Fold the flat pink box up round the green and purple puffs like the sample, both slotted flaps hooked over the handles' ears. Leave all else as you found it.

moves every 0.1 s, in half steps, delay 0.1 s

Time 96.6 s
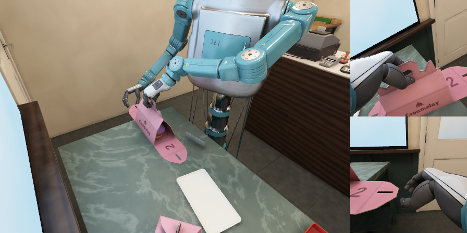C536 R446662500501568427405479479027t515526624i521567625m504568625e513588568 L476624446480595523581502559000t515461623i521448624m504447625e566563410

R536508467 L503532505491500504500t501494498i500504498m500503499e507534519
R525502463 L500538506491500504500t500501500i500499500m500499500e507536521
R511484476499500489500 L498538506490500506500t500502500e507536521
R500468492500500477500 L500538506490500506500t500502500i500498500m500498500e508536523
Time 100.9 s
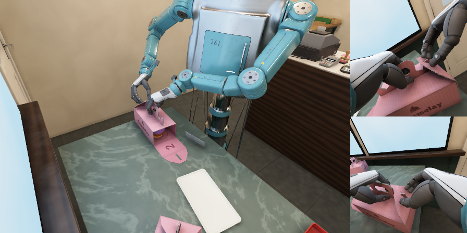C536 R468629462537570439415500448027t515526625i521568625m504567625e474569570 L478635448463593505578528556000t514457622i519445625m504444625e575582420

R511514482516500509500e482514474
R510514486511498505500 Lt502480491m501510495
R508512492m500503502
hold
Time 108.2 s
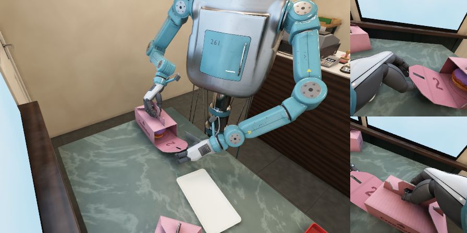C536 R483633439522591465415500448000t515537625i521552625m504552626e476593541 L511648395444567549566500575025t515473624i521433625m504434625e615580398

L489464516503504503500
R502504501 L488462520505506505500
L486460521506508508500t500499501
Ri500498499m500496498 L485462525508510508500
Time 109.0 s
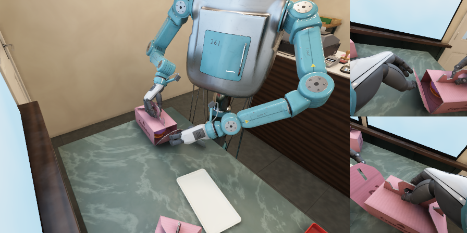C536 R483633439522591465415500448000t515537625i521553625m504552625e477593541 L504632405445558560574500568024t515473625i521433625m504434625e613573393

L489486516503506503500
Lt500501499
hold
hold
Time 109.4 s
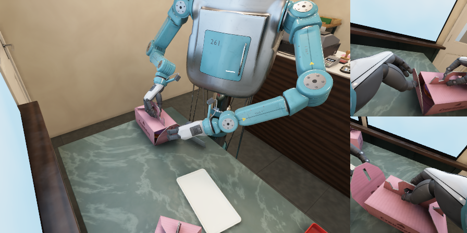C536 R483633439522591465415500448000t515537625i521553625m504552625e477593541 L503630408446556562575500566024t515473624i521433625m504434625e611572392

hold
Rt501511496i500495498m501495497 L492496512502506501500
Rt502515495i500492498m501494497 L484490529503510503500
Rt502515495 L474486540503516503500
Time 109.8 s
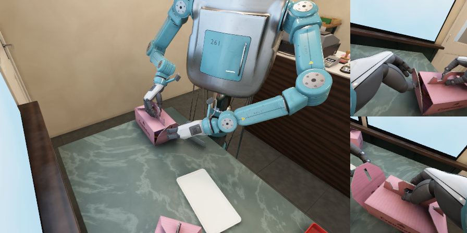C536 R483634439522591465415500448000t515538625i521552625m504552625e477593541 L502629410447555565578500563025t515473624i521433625m504434625e609570392

Ri499492497m500493497 L472486546504520501500
L474490542500518500500
L475496537495512496500
L479498531486508492500
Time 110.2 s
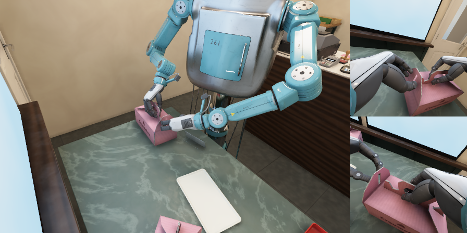C536 R483633439522591465415500448000t515538625i521552625m504552625e477593541 L496627419455555571585500553025t515473624i521434625m504434625e599565391

L484502529479504486500
L484506527475500485500
L484508527475500485500i500499501e483508510
L487510523479500488500e477502508
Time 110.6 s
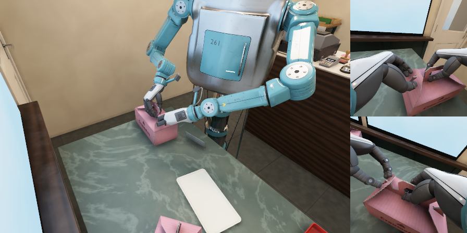C536 R483633439522591465415500448000t515538625i521552625m504552625e476593541 L493629425463570561585500552025t515473624i521433625m504434625e596566392

L488510520482500489500e479502509
L491512516486500492500e482506512
L492512512491500495500m500498501e485508510
L495512511497500497500m500497502
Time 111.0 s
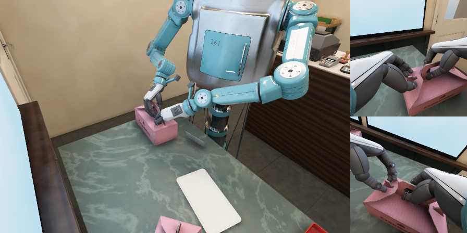C536 R483633439522591465415500448000t515538625i521552625m504552625e477593541 L491631427467579552585501552024t515473624i521433626m504435624e592566394

hold
Lm500495503
L500508506m500495504
Lm500494504
Rt501508498i500496499m500497499 L503502503
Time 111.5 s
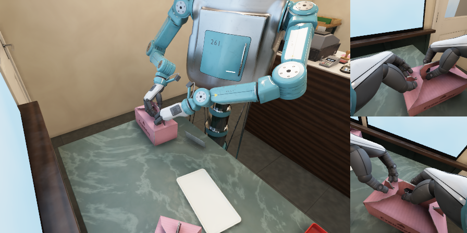C536 R483633439522591465415500448000t515538625i521552625m504552625e476593541 L491631427467579552585501553024t515473624i521433626m504436624e592566394

Rt501500500i500499500m500499500 L507490496504500501500m500493504
Rt500499500i500501500m500501500 L513474485507498504500t500501500i500499499m501491503
Rt500498500i500502500m500502500 L519460468511496505500m500497500
R498498506498500499500t500501500i500500499m500501500 L528460452511494505500t500505500i500495499m500497498
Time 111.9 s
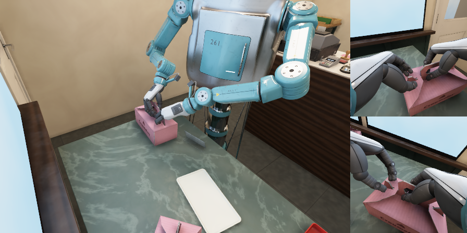C536 R483633439522591464415500448002t515536625i521553626m504553625e476593541 L493627425466577554585501553028t515474624i521432625m504428627e596564391

R491488516495500496500t500500499i500500499m500501500 L539470436510494507500t500506500i500494500
R481476530491500493500t500496500i500505500m500506500 L542480433512494508500
R474464540488500492500t500489499i500513500m500512500 L538486438510494507500t500508500i500493500m500495499
R465460550486500492500t500496499i500506500m500506500 L531492450509494507500t500505501i500495501m500496500
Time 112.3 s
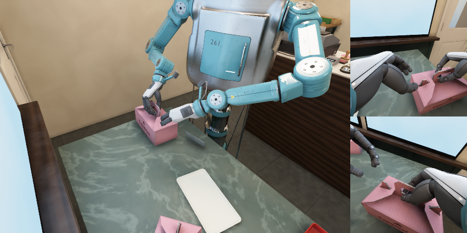C536 R481630443525589461415500448007t515534625i521556625m504557625e473587549 L501621413459571558582500557038t515479624i521427625m504426625e606558386

R455462562484500491500t500494499i500507500m500507500e457402579 L523494461507496504500t500507500i500494500m500494500
R451466569482500491500t500498500m500503500 L516496473
R449474571484500491500t500492500i500508500m500508500
R452482566486500492500t500496500i500505500m500504500
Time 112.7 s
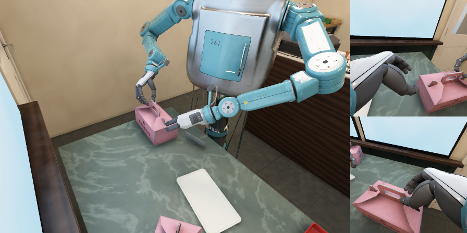C536 R472622456530581450415500448022t515528624i521565625m504565625e465565565 L505619405456567560581500559051t514486624i521420625m504420625e609555384

R457486558490500493500t500491500i500509500m500508500 Lt501500500
R463488550491500493500t500496500i500504500m500504500
R470490539493500496500t500492500i500508500m500508500
R480494528495500496500t500489500i500511500m500511500
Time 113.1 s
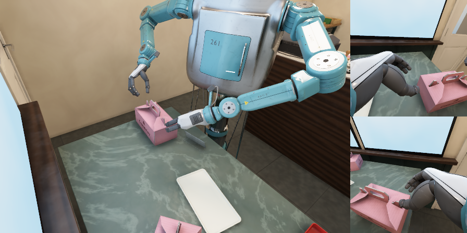C536 R463619468535575444415500447038t515520624i521573625m504573625e469553574 L505619405456567560581500559052t515487624i521420625m504420625e609555384

Rt500484500i500515500m500516500
Rt500485500i500515500m500515500
R500500500
hold
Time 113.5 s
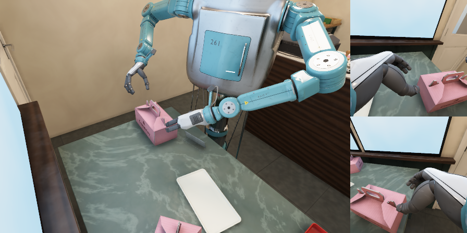C536 R462618470536574443415500447073t515503624i521591625m504591625e470552575 L505619405456567560581500559052t515487624i521420625m504420625e609555384

hold
hold
hold
hold
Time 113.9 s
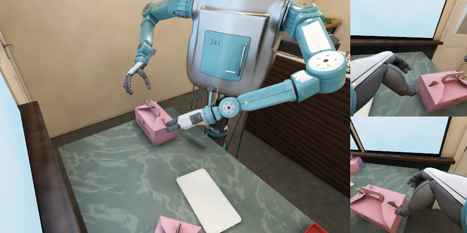C536 R462618470536574443415500447076t515501624i521592625m504592625e470551576 L505619405456567560581500559052t515487624i521420625m504420625e609555384

hold
hold
hold
hold
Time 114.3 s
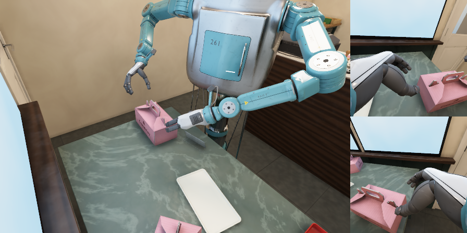C536 R462618470536574443415500447076t515501624i521592625m504592625e470552576 L505619405456567560581500559052t515487624i521420625m504420625e609555384

hold
hold
hold
hold
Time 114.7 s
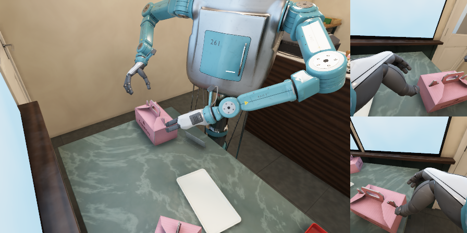C536 R462618470536574443415500447076t515501624i521592625m504592625e470552576 L505619405456567560581500559052t515487624i521420625m504420625e609555384

done
